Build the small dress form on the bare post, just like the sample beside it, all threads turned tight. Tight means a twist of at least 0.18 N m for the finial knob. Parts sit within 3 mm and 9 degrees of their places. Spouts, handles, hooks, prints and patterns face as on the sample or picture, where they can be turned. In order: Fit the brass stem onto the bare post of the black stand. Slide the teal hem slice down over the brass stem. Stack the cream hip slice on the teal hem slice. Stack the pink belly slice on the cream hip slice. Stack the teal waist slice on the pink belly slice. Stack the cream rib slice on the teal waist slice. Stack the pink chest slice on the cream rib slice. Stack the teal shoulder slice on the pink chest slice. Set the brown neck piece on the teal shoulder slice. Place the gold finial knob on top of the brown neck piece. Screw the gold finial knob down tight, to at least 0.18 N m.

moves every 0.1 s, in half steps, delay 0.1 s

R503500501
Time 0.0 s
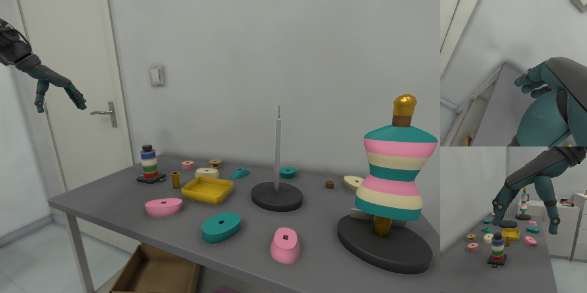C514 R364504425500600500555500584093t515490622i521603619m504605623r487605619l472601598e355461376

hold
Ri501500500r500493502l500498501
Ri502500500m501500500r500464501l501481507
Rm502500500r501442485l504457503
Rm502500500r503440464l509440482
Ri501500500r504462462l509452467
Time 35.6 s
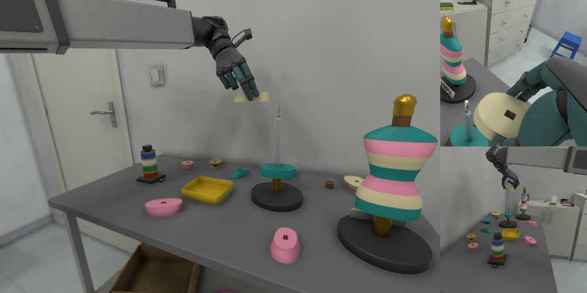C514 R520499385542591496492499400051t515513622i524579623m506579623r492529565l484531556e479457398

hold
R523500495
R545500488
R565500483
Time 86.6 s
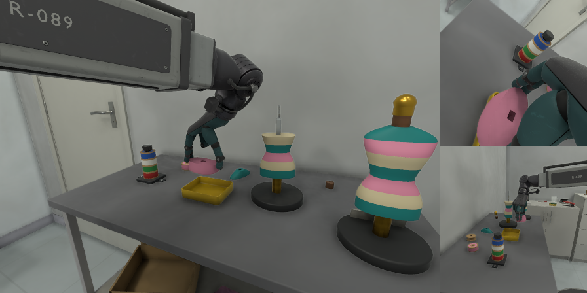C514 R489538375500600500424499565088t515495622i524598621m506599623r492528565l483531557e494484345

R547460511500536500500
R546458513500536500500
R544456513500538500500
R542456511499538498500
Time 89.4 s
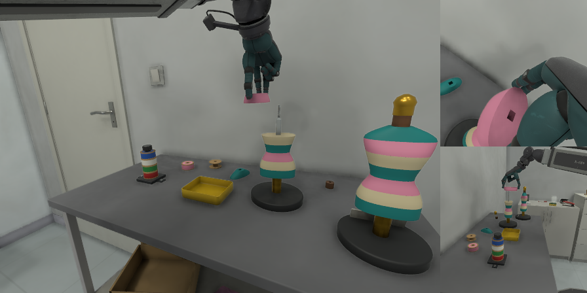C514 R524498382500600500553500584088t515495622i524599621m506599623r492529564l483531557e493452342

R512484500500538500500
R511486498500536500500
R511488495500536500500
R508490495500538500500
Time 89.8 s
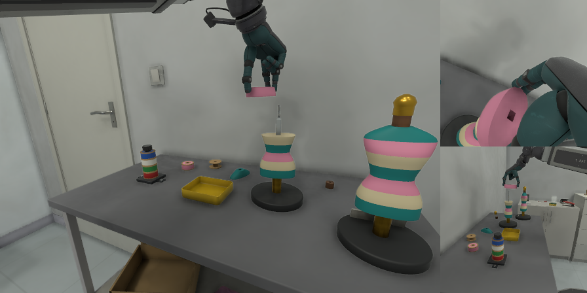C514 R526495381500600500574500567088t515495622i524599621m506599623r492529564l483531557e490450345

R508492495500538500500
R506494494499538498500
R506498494499536498500
R506500494500536500500
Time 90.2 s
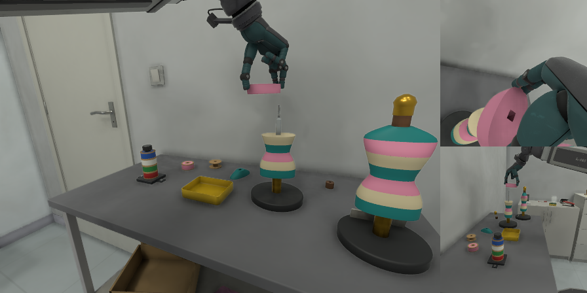C514 R527493380500600500590500544088t515495622i524599621m506599623r492529564l483531557e486449348

R505502492500538500500
R505502492500538500500
R504504491498538501500
R504508491498538501500t500517501i498495501
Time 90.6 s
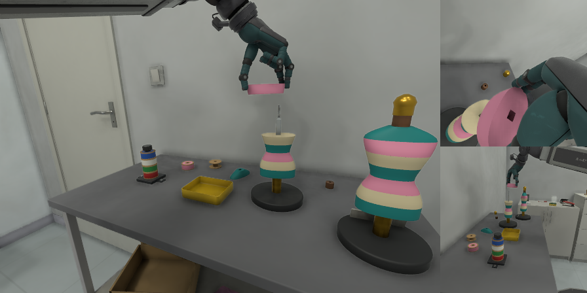C514 R528494378500600500598500518088t515495622i524599621m506599623r492529564l483531557e485449352

R501510490500536500500
R503512489500536500500
R503514489498536501500
R502512492498532501500
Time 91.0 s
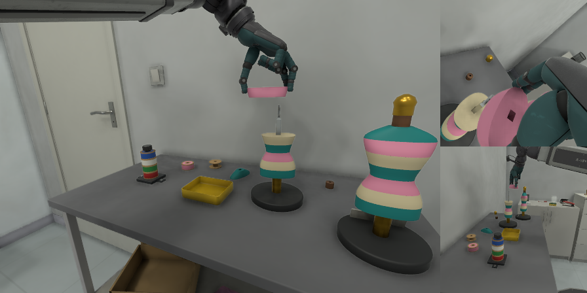C514 R528496375500600500600500491088t515496622i523599621m506599623r492529564l483531557e484451356

R501510494500524500500
R502506496500516500500
hold
R503502501
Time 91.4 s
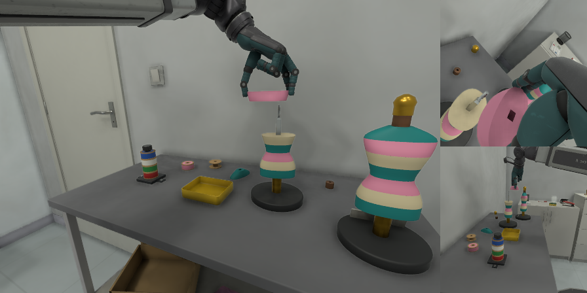C514 R528498374500600500598500479088t515496622i523599621m506599623r492529564l483531557e484452358

hold
Rt499517501i499495501m502492500
hold
R505500504
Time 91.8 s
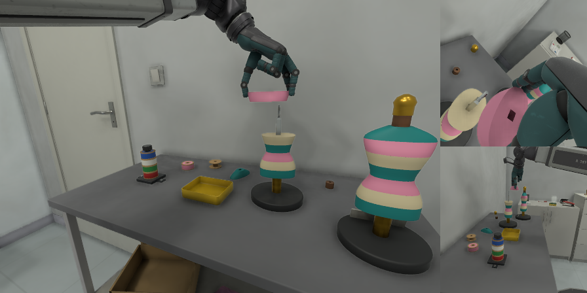C514 R529498374499600500598500479089t514496622i523600620m507600623r492529564l483531557e484452358

R516500514
R530502526
R542502533499500498500
R542504533t501516502m500491501
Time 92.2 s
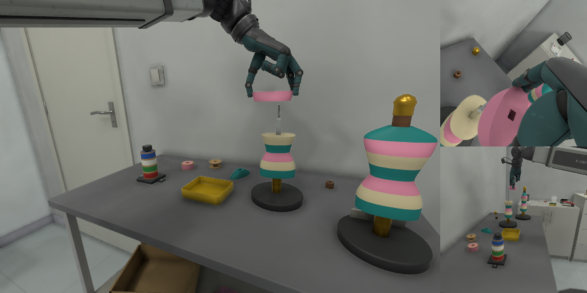C514 R534498378500600500598500479089t514496622i524600620m507600623r492529564l483531557e489452363

R529506524
R512510511
R502516503
R501520502
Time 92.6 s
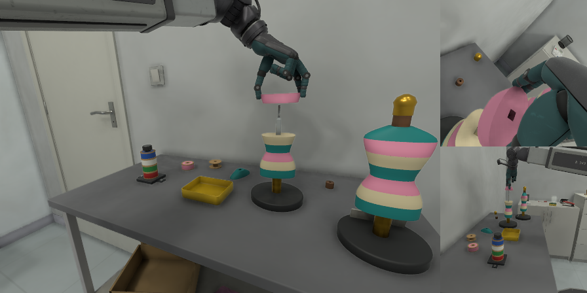C514 R538500381500600499598500479089t514496623i524600620m507600623r492529564l483531557e493454366

R501526502
R501532502
R500534500
R501534502
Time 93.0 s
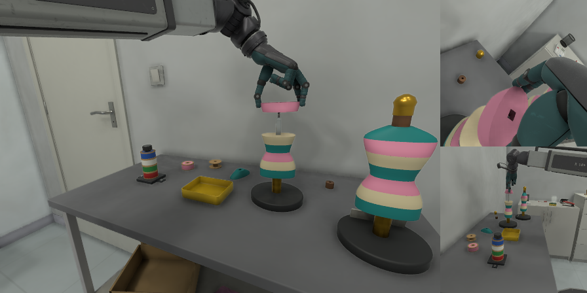C514 R538507381500600499598500479089t514496623i524600620m507600623r492529564l483531557e493459366

R501534502
R501538502
R502544499
R503546501
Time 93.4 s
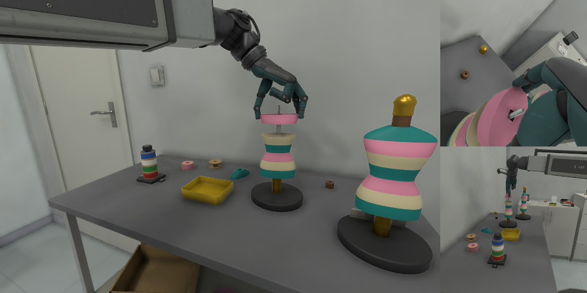C514 R537515381500600499598500479089t514496623i523600620m506600623r492529564l483531557e493466366

R503538501
R503526501t501512501i499496501m500493500
Rt500504500i500499500m500498500r500500499
Rt499500500i500501500m500501500r500500501
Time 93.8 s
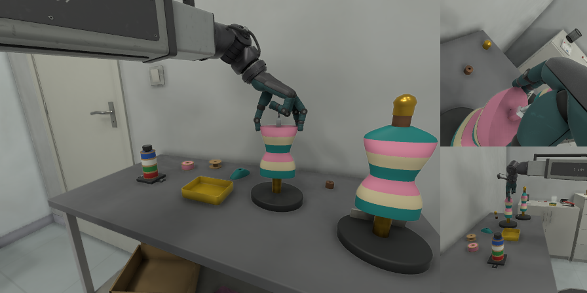C514 R538520381500600499598500479090t515495622i523600620m506600623r492529564l483531557e493470365

R501498502t499500500r499500500
Rt500500501i500501500m500501501r500500499
Rt500500501i500501500m500501500r500500499
Rt500499501i500501500m500502500
hold
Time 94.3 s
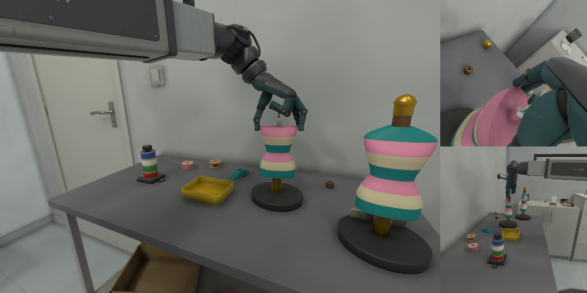C514 R538520381500600499598500479093t514492623i524601620m506602623r492529565l483531557e493470365

Ri500501500
hold
R500494493
R496482479
R493466462
R489454453m500501500r500500501
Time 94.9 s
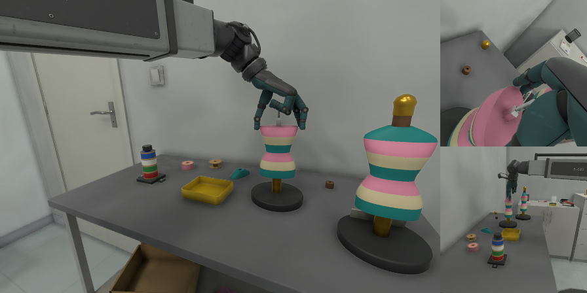C514 R537517378500600500598500479093t514492623i524602620m506603623r492529565l483531557e491467361

R491450475t501501499i500497501m500498500r499502513l499501514
R499452532500502500500t501505499i500494502m500494500
R503464583500504500500t500508499i500491502m500491500
R500484609498506501500t500510499i500490502m500489499
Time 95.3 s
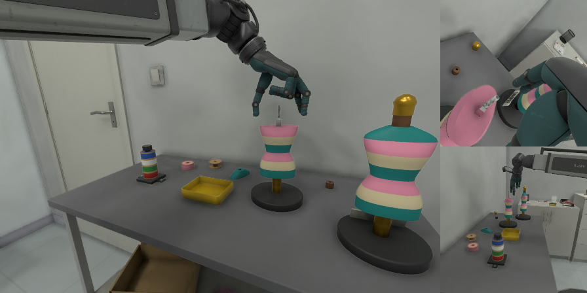C514 R536507378500600500598500478088t515495622i524598621m506599623r492530577l482531569e491459365

R491510610498506501500t500510500i500490502m500489500
R483538601500506500500t500510500i500491501m500489500
R477560588502506499500t500509500i500493500m500495500
R473576574501508502500i500496500m500495500
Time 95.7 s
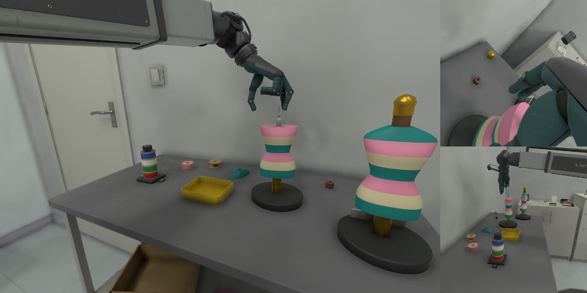C514 R533511400500600499596499474063t515508622i524585623m506586623r491531578l482532570e490464386

R469586560501508502500t499500500
R467592549501510502500t500499500m500498500
R463596542500510500500
R461596536500514500500t500504500i500497500m500497500r500500499l501500499
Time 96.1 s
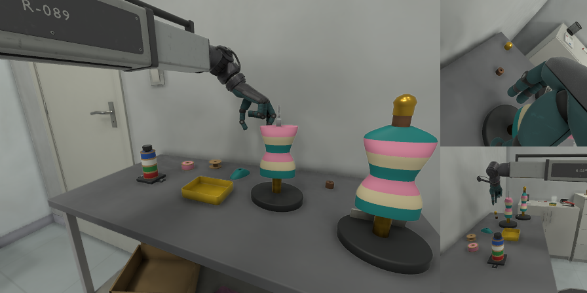C514 R526529412500600499594500467057t515510622i524583623m506583623r491531578l482532570e485480398

R459596533501516502500t500501500i500500499m501500500r500501500l501501500
R457594529501520502500t500502500i500501500m500499500
R460582527500520500500i500501500m500502500
R471562525500518500500m500501500l500500501
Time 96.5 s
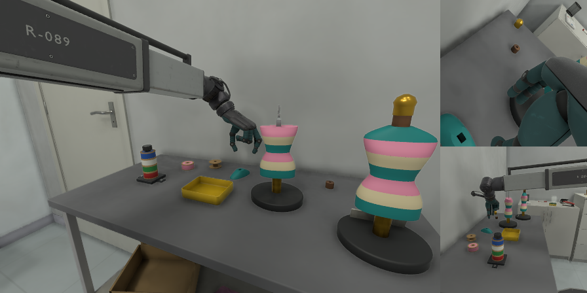C514 R517549418500600499589500455055t515513622i524583623m506582623r491532578l482532570e479496407

R483540518501514502500r500499499
R494518509t500499500
hold
hold
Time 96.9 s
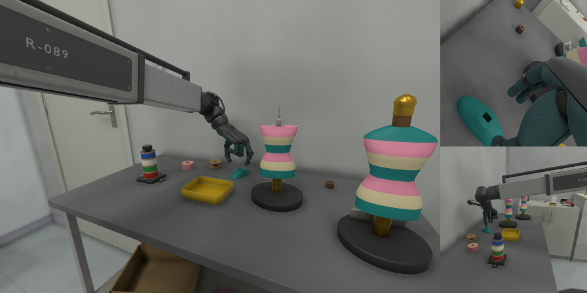C514 R514557421500600500586500448055t515513622i524582623m507583623r491531578l482532570e478501411

hold
hold
hold
R504500500
hold
